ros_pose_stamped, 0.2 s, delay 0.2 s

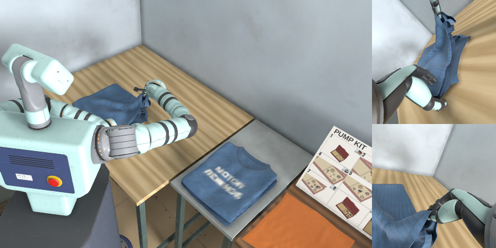R 636 -184 112, 17 42 -89, 98 -3 18, 0, tips 12 34 105, 19 41 105, 3 41 106. L 427 -74 23, 17 6 -98, -94 -30 -18, 44, tips 12 -11 104, 18 -67 106, 3 -68 106. Base. Camera -647 -492 1174, 72 5 -69, 12 -99 5
right_pose: {position: {x: 0.6360, y: -0.1837, z: 0.1116}, orientation: {x: -0.683, y: -0.692, z: -0.217, w: 0.090}}
right_gripper: {position: 0.0000}
right_thumb: {thumb_x: 0.0117, thumb_y: 0.0344, thumb_z: 0.1049}
right_index: {index_x: 0.0190, index_y: 0.0411, index_z: 0.1052}
right_middle: {middle_x: 0.0033, middle_y: 0.0412, middle_z: 0.1060}
left_pose: {position: {x: 0.4270, y: -0.0742, z: 0.0230}, orientation: {x: -0.805, y: 0.586, z: -0.052, w: 0.074}}
left_gripper: {position: 0.0436}
left_thumb: {thumb_x: 0.0122, thumb_y: -0.0113, thumb_z: 0.1041}
left_index: {index_x: 0.0177, index_y: -0.0671, index_z: 0.1057}
left_middle: {middle_x: 0.0033, middle_y: -0.0679, middle_z: 0.1056}
base: {forward: 0.0000, left: 0.0000, turn_left: 0.000}

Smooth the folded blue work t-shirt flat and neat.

right_thumb: {thumb_x: 0.0148, thumb_y: 0.0572, thumb_z: 0.0948}
right_index: {index_x: 0.0155, index_y: 0.0264, index_z: 0.0978}
right_middle: {middle_x: 0.0041, middle_y: 0.0324, middle_z: 0.1010}
left_pose: {position: {x: 0.4317, y: -0.0733, z: 0.0246}, orientation: {x: -0.805, y: 0.586, z: -0.052, w: 0.073}}
left_gripper: {position: 0.0313}
left_thumb: {thumb_x: 0.0126, thumb_y: -0.0177, thumb_z: 0.1042}
left_index: {index_x: 0.0177, index_y: -0.0603, index_z: 0.1051}
left_middle: {middle_x: 0.0033, middle_y: -0.0614, middle_z: 0.1050}
base: {forward: -0.0001, left: -0.0001, turn_left: 0.000}
